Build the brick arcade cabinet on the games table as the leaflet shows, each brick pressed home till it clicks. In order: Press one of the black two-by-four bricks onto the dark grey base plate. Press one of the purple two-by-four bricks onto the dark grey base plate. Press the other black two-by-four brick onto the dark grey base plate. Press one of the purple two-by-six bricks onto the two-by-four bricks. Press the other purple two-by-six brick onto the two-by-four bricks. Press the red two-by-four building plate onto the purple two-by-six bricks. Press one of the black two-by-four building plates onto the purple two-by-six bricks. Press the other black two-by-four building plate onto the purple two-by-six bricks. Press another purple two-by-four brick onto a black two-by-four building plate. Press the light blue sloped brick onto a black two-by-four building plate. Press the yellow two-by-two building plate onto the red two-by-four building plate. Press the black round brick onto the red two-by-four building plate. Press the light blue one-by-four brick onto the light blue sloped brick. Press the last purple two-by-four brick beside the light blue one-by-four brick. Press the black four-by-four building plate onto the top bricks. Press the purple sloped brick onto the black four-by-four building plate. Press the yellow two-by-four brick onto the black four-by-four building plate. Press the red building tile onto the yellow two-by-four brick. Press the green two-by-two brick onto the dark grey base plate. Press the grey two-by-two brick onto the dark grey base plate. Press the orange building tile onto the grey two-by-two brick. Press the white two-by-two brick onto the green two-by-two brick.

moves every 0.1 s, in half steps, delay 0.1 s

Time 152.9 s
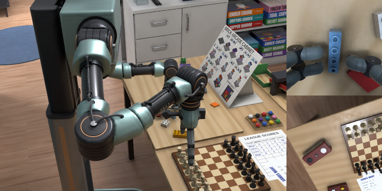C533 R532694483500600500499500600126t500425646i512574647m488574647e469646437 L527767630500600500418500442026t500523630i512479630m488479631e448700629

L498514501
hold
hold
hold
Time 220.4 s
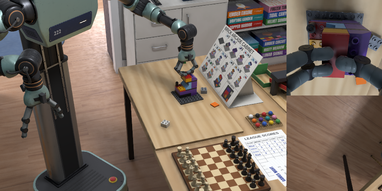C533 R410694516500600500564500577126t500425646i512574647m488574647e331646521 L549742677500600500594500535005t500512628i512490629m488490629e491666728

L500494503t500523500i500475501m500475501
L497490502t500522499i500476500m500477500
L497484502t500510499i500485499m500486499
L500474503t500499500i500500499m500500499
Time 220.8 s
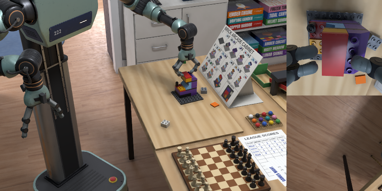C533 R410694516500600500564500577126t500425646i512574647m488574647e331646521 L549741677500600500594500535052t500535629i512466631m488466631e492664730

L505468506t500495501i500506500m500506500
L519468523499494498500i500507500m500507500
L534478542499486498500
L542498566500476500500t500499500
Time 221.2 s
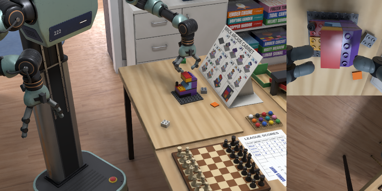C533 R410694516500600500564500577126t500425646i512574647m488574647e331646521 L552735680501600500593499538044t500531630i512469631m488470631e496654733

L539520581500468500500t500499500
L525536592500464500500
L505546593500464500500
L482548589500466500500
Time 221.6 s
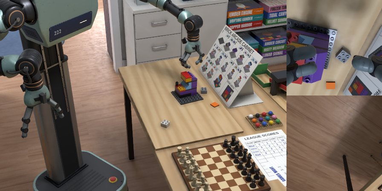C533 R410694516500600500564500577126t500425646i512574647m488574647e331646521 L558740697500600500582500558042t500530630i512471631m488471631e496648736

L463550586500466500500
L454546570500468500500
L453544556500472500500
L463536534502482499500
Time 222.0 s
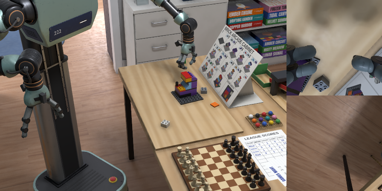C533 R410694516500600500564500577126t500425646i512574647m488574647e331646521 L551751713500600500566500575042t500530630i512471631m488471631e495641739

L475530520500492500500
L488516507500498500500
L494506502
hold
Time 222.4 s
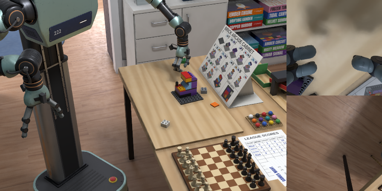C533 R410694516500600500564500577126t500425646i512574647m488574647e331646521 L547756717500600500561500579042t500530630i512471631m488471631e492645740

hold
hold
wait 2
L497496500
hold
